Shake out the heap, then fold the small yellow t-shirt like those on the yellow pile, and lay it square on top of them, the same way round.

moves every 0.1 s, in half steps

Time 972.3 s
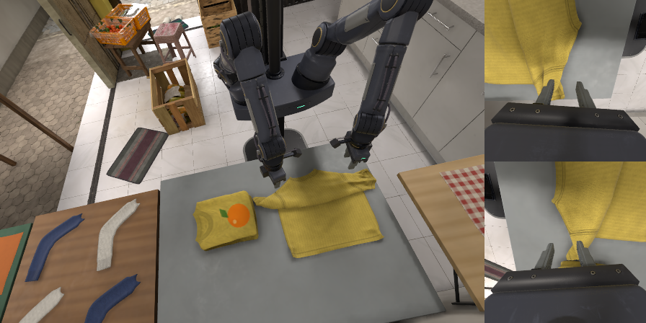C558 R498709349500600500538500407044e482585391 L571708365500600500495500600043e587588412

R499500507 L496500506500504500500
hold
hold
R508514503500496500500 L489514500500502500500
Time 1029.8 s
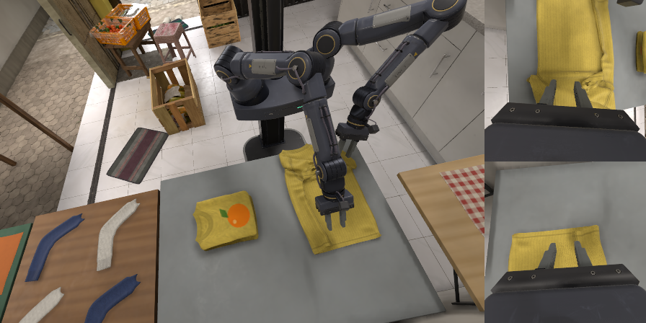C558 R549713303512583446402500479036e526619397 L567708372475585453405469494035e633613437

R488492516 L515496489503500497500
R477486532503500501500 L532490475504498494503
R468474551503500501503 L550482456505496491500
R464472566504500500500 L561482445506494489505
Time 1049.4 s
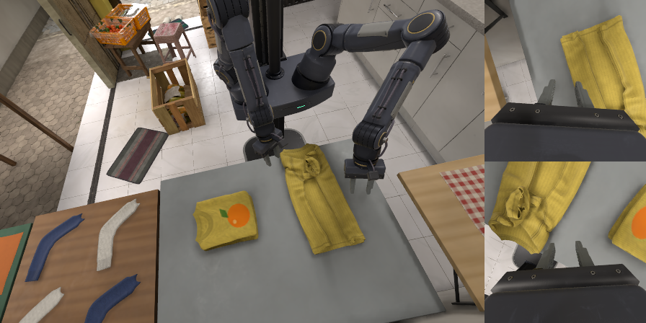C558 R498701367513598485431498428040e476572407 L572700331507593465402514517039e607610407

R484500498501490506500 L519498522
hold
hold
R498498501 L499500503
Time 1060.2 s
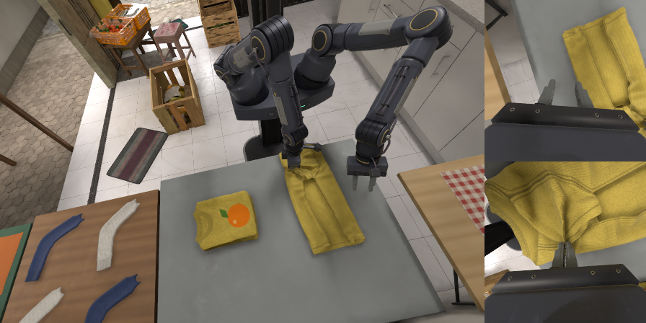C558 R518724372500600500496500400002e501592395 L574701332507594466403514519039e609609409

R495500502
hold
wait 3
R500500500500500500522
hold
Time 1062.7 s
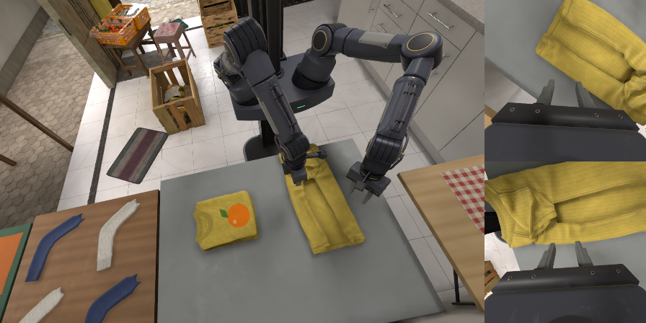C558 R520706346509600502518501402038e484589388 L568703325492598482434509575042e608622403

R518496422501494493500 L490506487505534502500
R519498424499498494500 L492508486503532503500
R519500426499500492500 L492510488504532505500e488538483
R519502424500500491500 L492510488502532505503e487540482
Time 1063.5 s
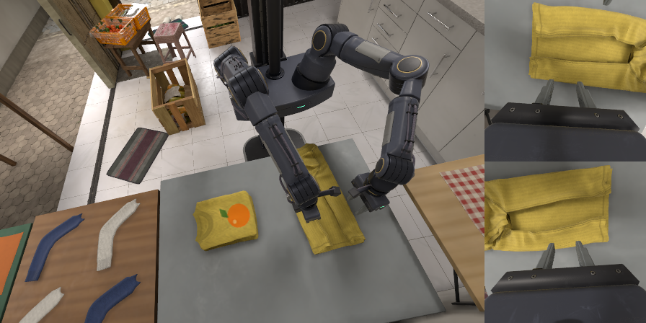C558 R528708315519598505522501402041e484612373 L565708319480598494474501597045e603635396

R505502476 L497502499501510502500
R503498492499500498500
hold
R499498503
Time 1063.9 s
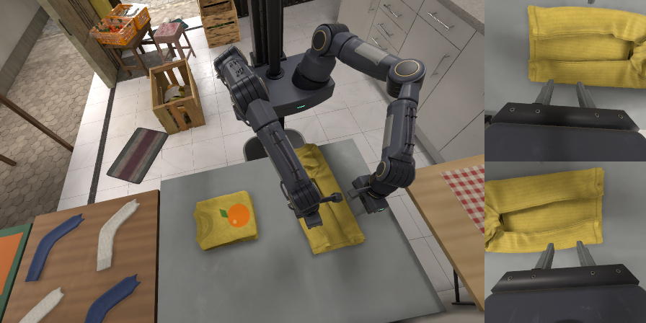C558 R529708311520598505522500402044e484616372 L565708319479598496478500598045e602637395

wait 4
L498498501
hold
hold
hold
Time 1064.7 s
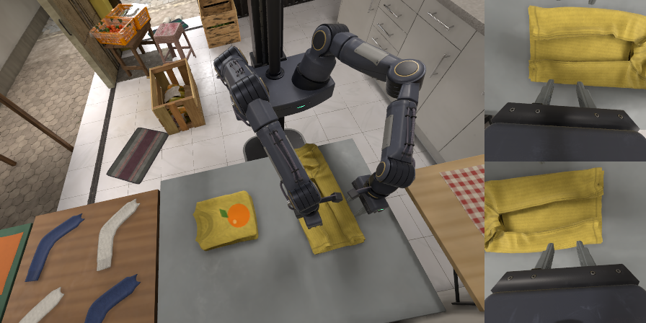C558 R529708311520598504522500402044e484616372 L565708319479598495478500598045e601637395

B504499500
B515495500
R500500500 B530490500
B542486500
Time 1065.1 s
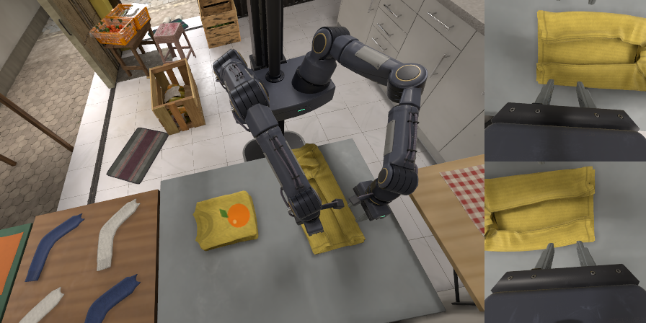C558 R528708303520598504522500402044e484616365 L564708311479598495478500598045e601637389

B548485500
B548485501
B540488501
B527491500
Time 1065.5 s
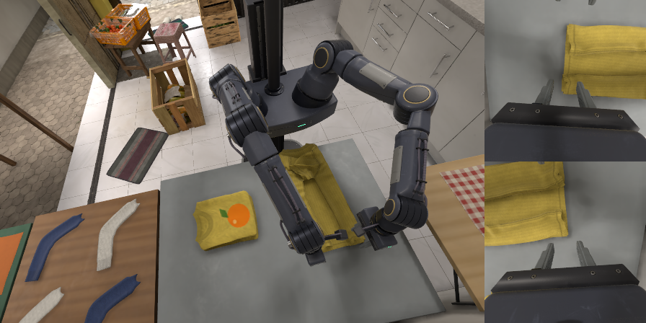C558 R526709283520598505522500402044e482616346 L563708291479598496478500598045e599637370

hold
hold
hold
R501500502
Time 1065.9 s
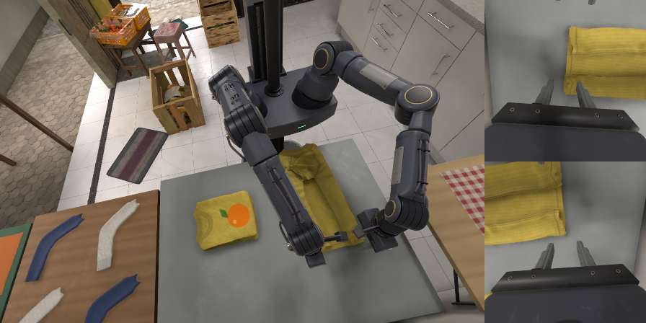C558 R526708283520598504522500402044e482615343 L562707291479598495478500598045e599636367

hold
hold
hold
L499496503
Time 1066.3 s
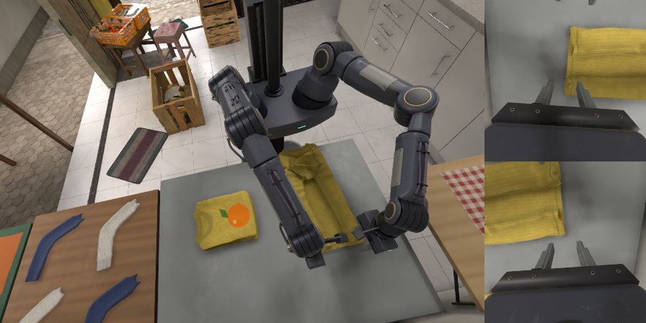C558 R526708283520598504522500402044e482616343 L562708290479598495478500598045e599637367

hold
hold
R499500503 L501500502
R505508506 L506510508502500499500
R514520511503500501500 L515522513503500501500
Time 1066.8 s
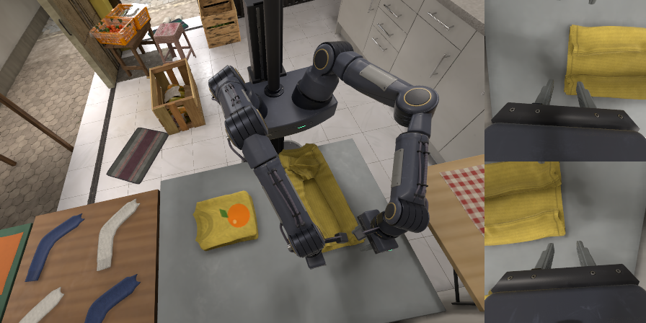C558 R527710283520598505522500402044e482616343 L563709291480598496478499598045e599637367

R525534517507500501500 L524534520505500502500
R531544521507500501500 L529544522507500501500
R527544521507500501500 L525546522507502501500
R521540517507500501500 L520542520507500501500
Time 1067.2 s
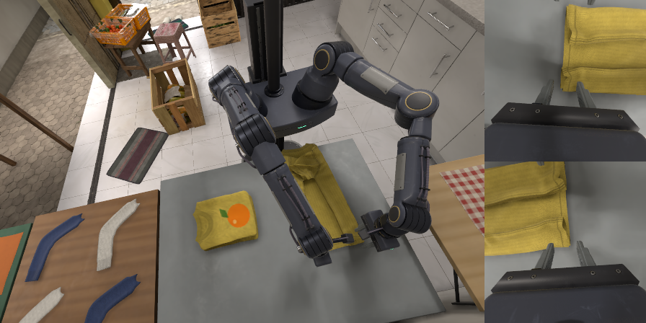C558 R532718287519598510522506403044e486623342 L568718295478598501479494598045e601642368

R512536512507500501500 L513536514507500501500
R506534508 L507534510
R500532504 L502532505
R500528504500500500500 L502528504
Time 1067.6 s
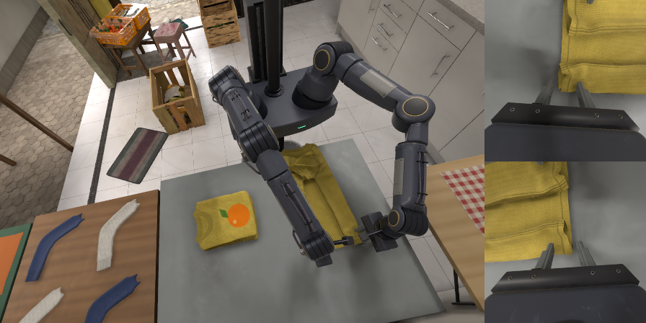C558 R534726288519597513522508403044e488630341 L570726296478597504479492597045e601646368

R499524503 L499524503
R499522503 L499522503500500500500
R499518503 L499518503
R499510503 L499510503
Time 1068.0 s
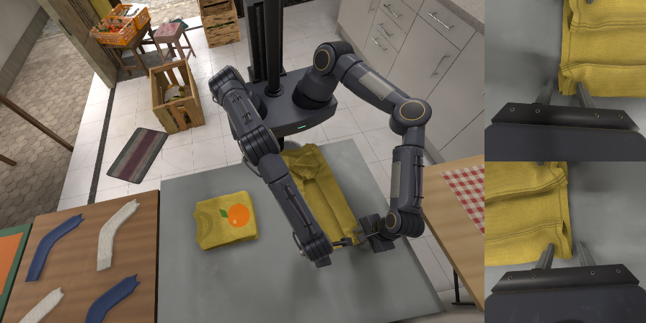C558 R534730288518597513522509403044e489634341 L570730296478597504479491597045e600649367

R499504503
hold
hold
R497502503500500500494 L499502503502500499493
hold
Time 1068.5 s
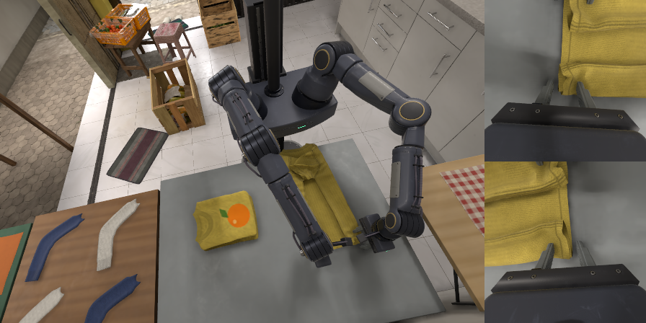C558 R534730288519597512522508403044e489634341 L570730296478597504479491597045e600649367

hold
hold
hold
R498502501500500500497
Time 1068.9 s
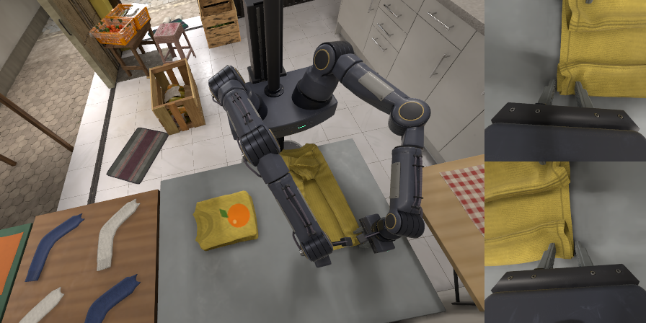C558 R534730288518597513522509403038e489634341 L570730296478597504479491597038e600649367

hold
hold
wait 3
R498502501500500500503
hold
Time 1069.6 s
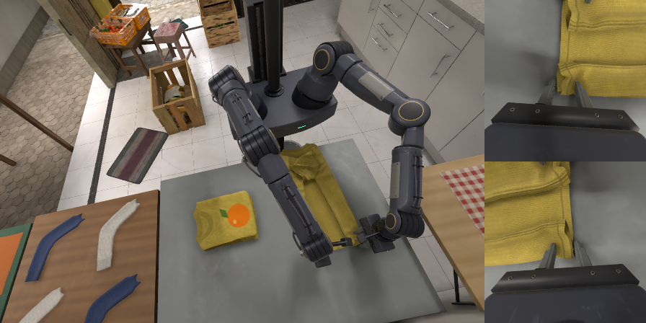C558 R534730288518597513522509403035e489635341 L570730296478597504479491597038e600649367

hold
hold
hold
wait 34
R497502503498502501493 L498500505500500500493
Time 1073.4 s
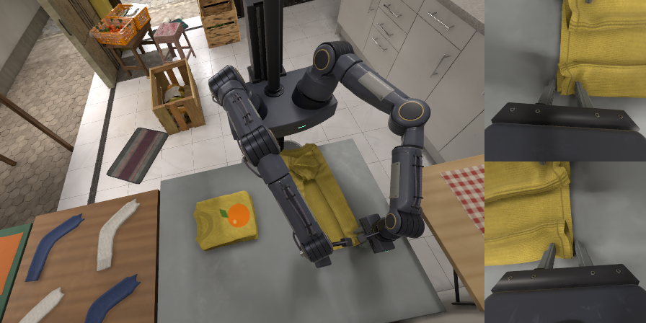C558 R534730288518597513522509403038e489635341 L570730296478597504479491597038e600649367

R498502505
R496502506500500500487 L497500508500500500490
R497502508 L497500508500500500490
R497502508500500500490 L499500507500500500490
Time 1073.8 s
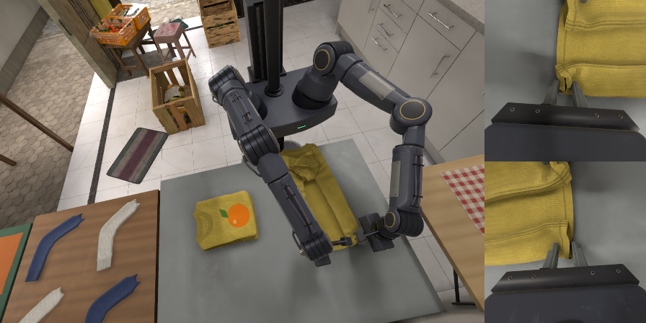C558 R534730289518597513521509403019e489634341 L570730297478597504479491597019e601649367

R497502508 L499500507
R497502508500500500494 L499502507500500500494
R497502508 L497502508
R497504508499500498496 L497502508500500500495e504506505
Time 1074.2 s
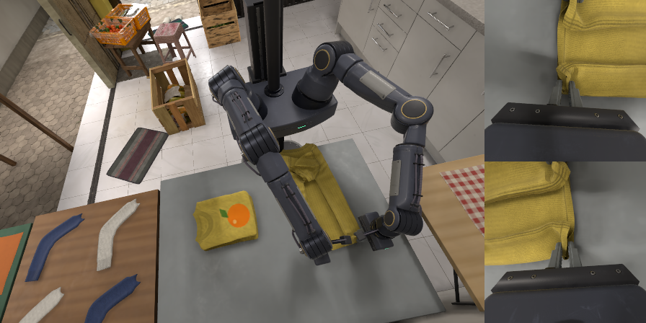C558 R534730290518597513521509403008e489633341 L570730298478597504479491597007e602648368

R497502508 L497502508e504508505
R497502508 L498502510
R498504510 L497502508
R498504510 L497502508
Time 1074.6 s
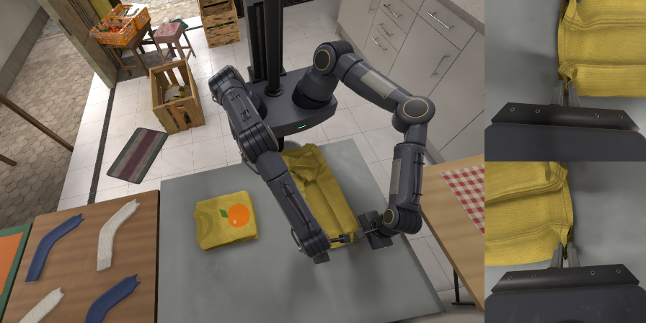C558 R534730291519597513521509403008e488631341 L569730299478597504479491597007e603649369

R497502508 L497502508
R497502508 L499502507
hold
hold
hold
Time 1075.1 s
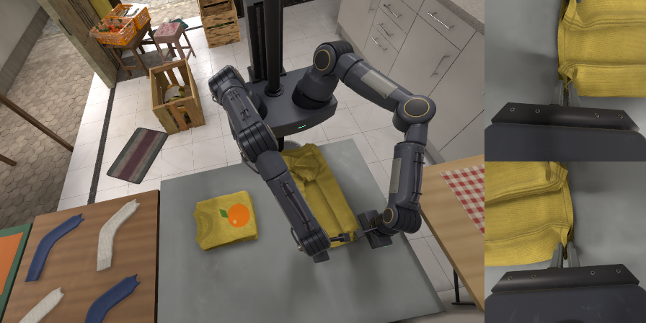C558 R533730292519597513521509403008e488630341 L569730300478597504479491597007e603648369

R497492503498500501500 L499490503497500499500
R496478506 L498476505
R497460508496500500495 L499460507495500498500
R498448510493500499500 L497448508493500499495
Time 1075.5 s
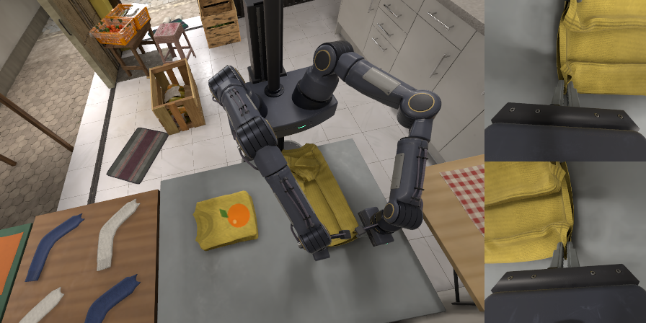C558 R533725292519598511521506402007e487625342 L569725300479598502479494598006e605645370

R497440512490500498500 L496440511490500498500
R496442515490500498500 L496442515490500498500e525462522
R496444519490500498500 L495444518490500498500
R495446522490500498500 L495446522490500498500
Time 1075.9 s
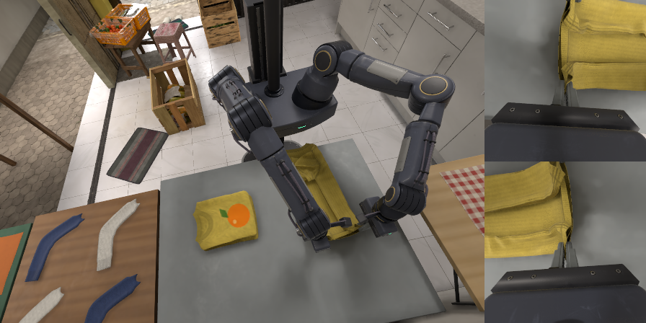C558 R533713296520598504521499402004e485611346 L569713303480598495479501598004e611636375

R492448526490500498500 L494446525490500498500
R491450528490500498500 L493450529490500498500
R492454532490500498500 L492454532488500499500
R493456534488498499500 L491456535488500499500
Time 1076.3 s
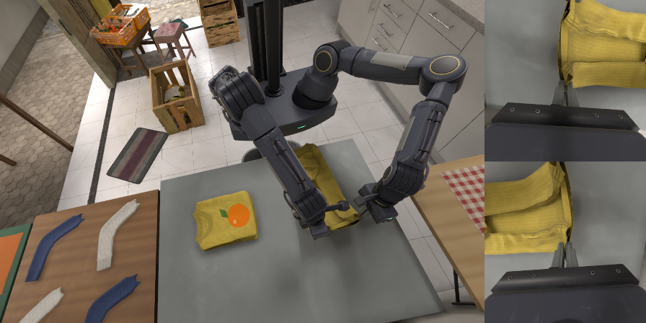C558 R531703301522597496521492403004e481599352 L567703309481597487479509597004e616626381

R491460539488500497500 L490460537488500499500e520462535
R489462540488500497500 L491464539488500497500e517466534
R489470535490500498500 L491470535490500498500
R492478527493500499500 L493478529493500499500
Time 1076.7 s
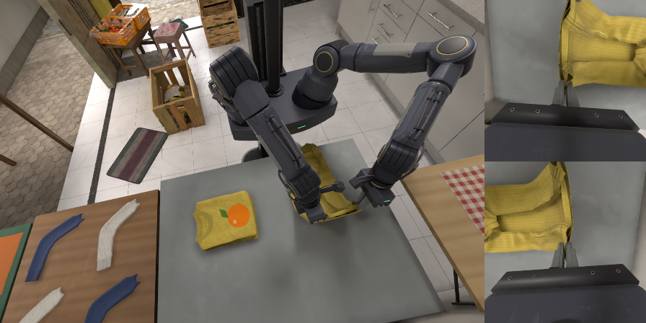C558 R529696309524596489521484404004e478588360 L566696316483596480479516596004e619618389

R496490515 L494488516
hold
hold
hold
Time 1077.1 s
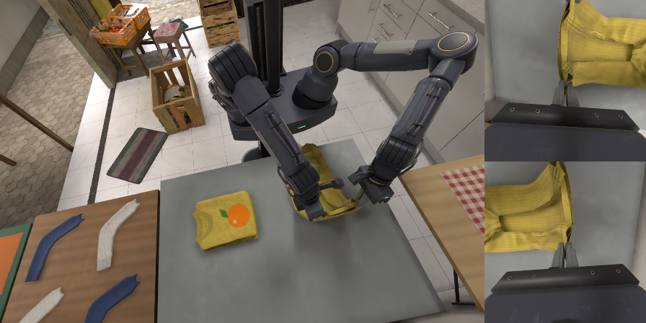C558 R529696310524596488521483404004e478586362 L565695317483596479479517596004e620616390

R499498503
B499500500
B493500500
B481500500
B467500500
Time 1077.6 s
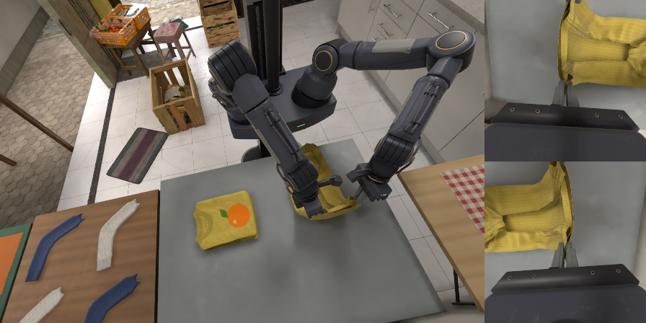C558 R528696314524596489521483404004e477586365 L564696322483596480479517596004e619616393

B455500500
B445500500
B439500500
B434500500
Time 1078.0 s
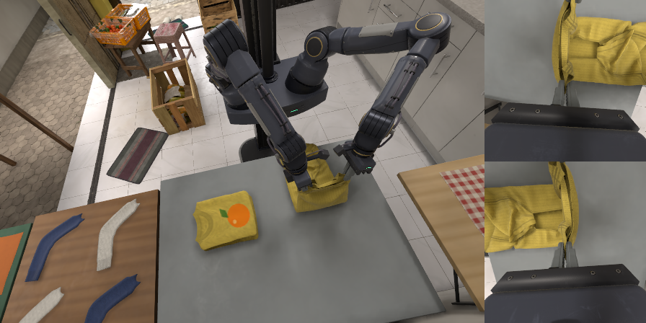C558 R523696337524596488521483404004e472586386 L559695345483596479479517596004e615616415

L499498503 B435500500
B438500500
B443500500
B453500500
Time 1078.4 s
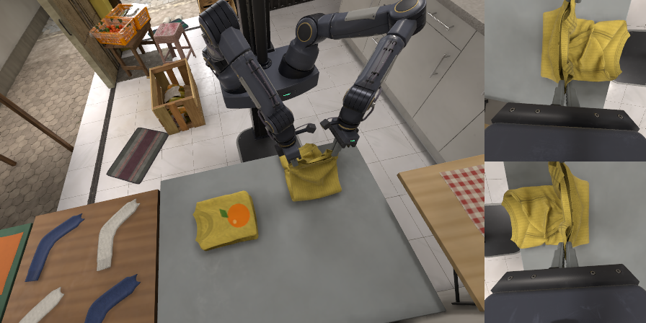C558 R518695362524596488521483404004e467586411 L554695369483596479479517596004e609616439

B465500500
B478500500
hold
hold
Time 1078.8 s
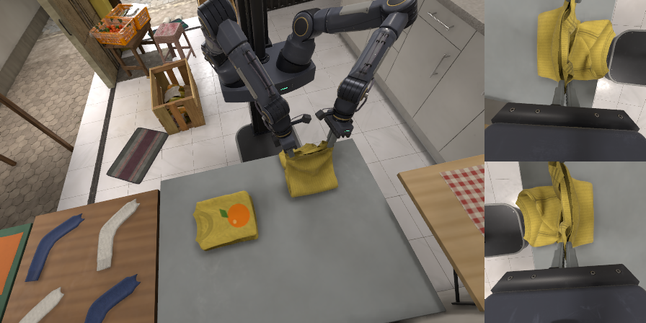C558 R517695369524596488521483404004e465587421 L553695377483596479479517596004e607616449

hold
hold
hold
hold
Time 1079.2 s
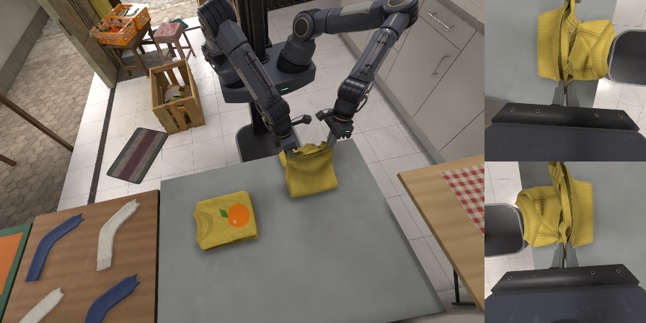C558 R517696369524596488521483404004e465586421 L553695377483596479479517596004e607616449

R498500501
hold
hold
hold
R497504508497500499500 L496506506497500499500
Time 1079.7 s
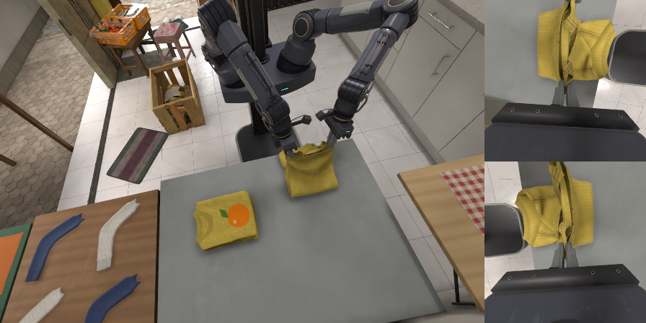C558 R517696369524596488521483404004e465586420 L553696376483596479479517596004e607616449

R495512513493500499500 L495512513493500499500
R494520520488500497500 L494520520488500497500
R492526526485500496500 L494526527485500496500
R491530528485500496500 L491530528485500496500
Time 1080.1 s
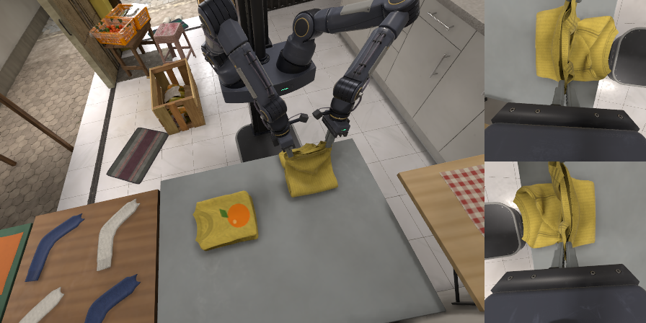C558 R516699371525595483521477405004e466585422 L552699379484595474479523595004e608614451

R491532528483500497500 L491532528485500496500
R492534527483500497500 L490532526485500496500
R492532526484500498500 L490532526485500496500e503504501
R492532526486500498500 L490532526483500497500
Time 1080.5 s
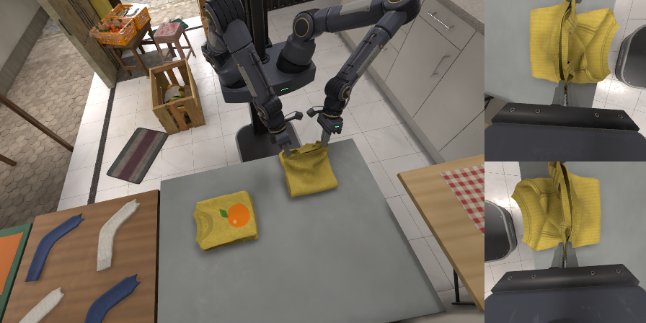C558 R514707377528592471520465409004e471585424 L550707385487592462480535592004e608613452

R490534526485500496500 L492534527483500497500
R492534526485500496500 L494534525485500496500
R491536524486500498500 L493536523486500498500
R494536520486500498500 L493538518486500498500
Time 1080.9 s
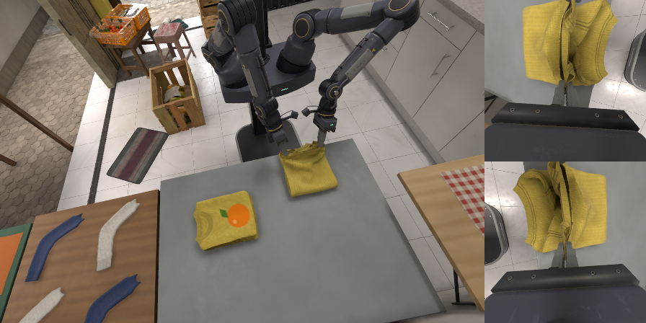C558 R513714382530588462519455413004e480589425 L549714390489588453481545587004e610619452

R494536516485500496500 L494538516485500496500
R494532511486500498500 L494532511487500495500
R495524509490500498500 L495522509490500498500
L497510503493500499500
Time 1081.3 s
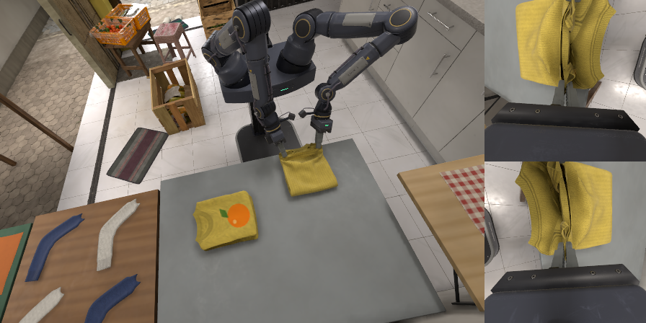C558 R512721385531583454518447417004e489595425 L548721393491583446482552583004e613630451

R496502502
R496500502 L498498501
L498498501500500500500
hold
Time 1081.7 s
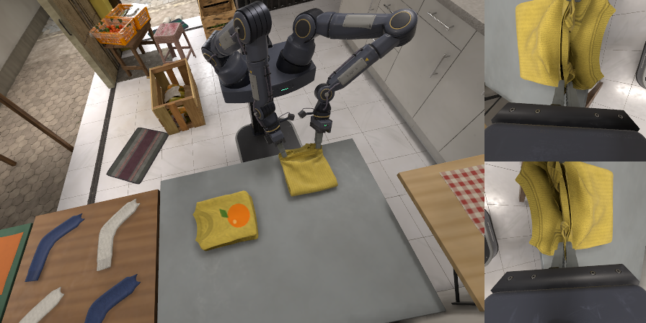C558 R512721385532583454518447417004e489595424 L548721393491583445482553583004e614631451

hold
hold
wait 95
R497498503 L498498505500500500500
R497498508 L497498508502500499500
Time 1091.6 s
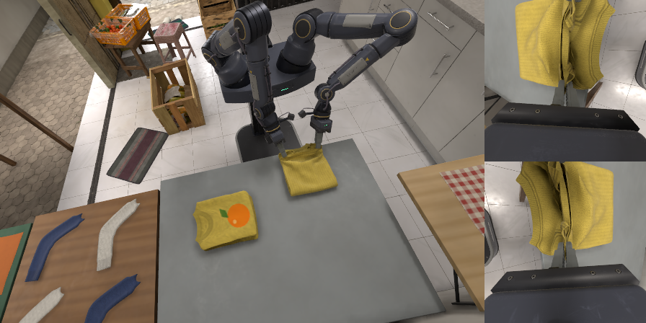C558 R512721385532583454518447417004e489595424 L548721393491583445482553583004e614631452

R497500512503500501500 L496498511503500501500
R496500515 L495500513504500500500
R496500515504500500500 L496500515504500500500
R496500515504500500500 L494500516504500500500
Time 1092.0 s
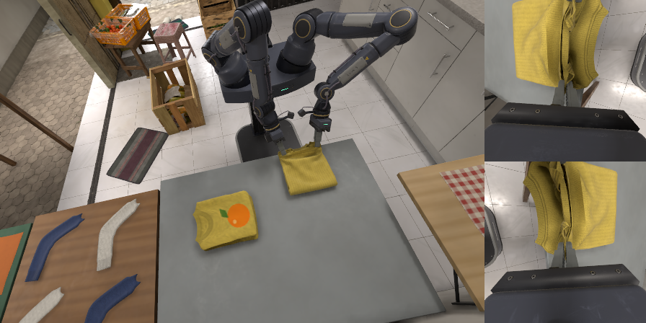C558 R511722388531584456518450416004e489595425 L547722395490585448482550584004e614630451

R495500513505500502500 L494500516504500500500
R496500515505500502500 L496500515504500500500
R497500512 L497500512503500501500
R496500511502500499500 L498498510503500501500
